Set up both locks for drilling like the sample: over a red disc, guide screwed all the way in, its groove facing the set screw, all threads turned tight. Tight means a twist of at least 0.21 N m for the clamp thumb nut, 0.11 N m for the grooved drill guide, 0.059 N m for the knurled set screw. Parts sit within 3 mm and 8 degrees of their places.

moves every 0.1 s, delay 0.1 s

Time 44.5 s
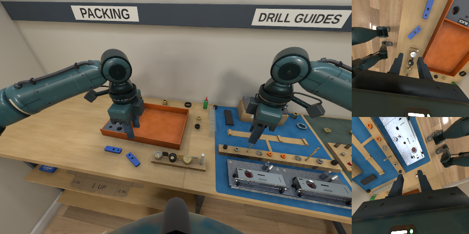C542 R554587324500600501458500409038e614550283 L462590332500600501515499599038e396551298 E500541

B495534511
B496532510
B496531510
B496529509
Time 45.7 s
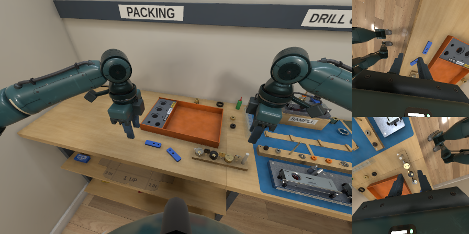C542 R554587324500600501458500409038e615550283 L462590332500600501515499599038e397551298 E500541

hold
hold
hold
hold
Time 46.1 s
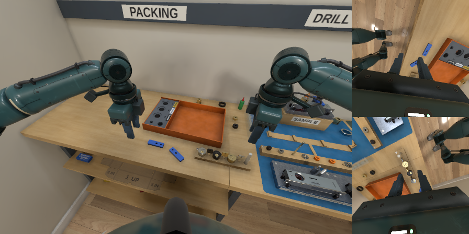C542 R554587324500600501458500409038e615550283 L462590332500600501515499599038e397551299 E500541

hold
L503510509500501500500
L508521520500502500500
L513532529500503500500
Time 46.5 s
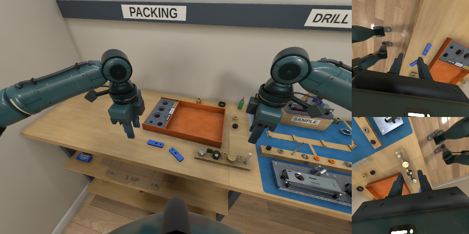C542 R554587324500600501458500409038e614550283 L462592333500600501516499599038e397552299 E500541

L515537535500505500500
L515542536500506500500
L514544534500506500500
L513547529500505500500
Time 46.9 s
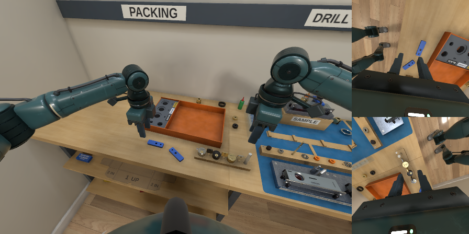C542 R554587324500600501458500409038e614550283 L468606347500600500522500598038e407558303 E500541

L511547524501504499500
L507540515501503499500
L503530507
L501516502
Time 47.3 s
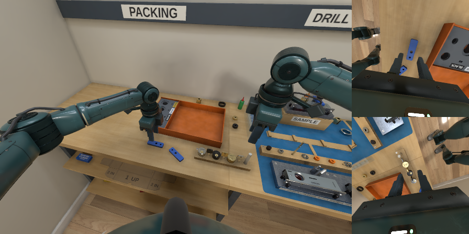C542 R554587324500600501458500409038e614550283 L472625356500600500528500596038e417565305 E500541

L500505501501501500500
hold
L499500500500500500500
L500502500
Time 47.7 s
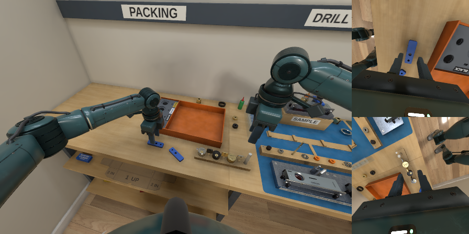C542 R554587324500600501458500409038e614550283 L472629357500600500529500596038e418567305 E500541

L500510500
L500519500e503505499
L499522500
L500519500
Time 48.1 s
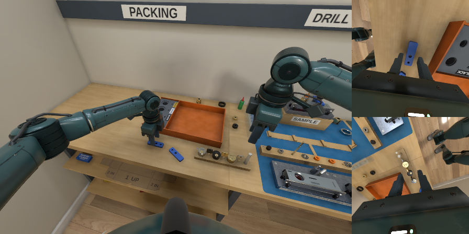C542 R554587324500600501458500409038e614550283 L472633357500600500529500596038e419568305 E500541

L500511500
hold
hold
L500500500
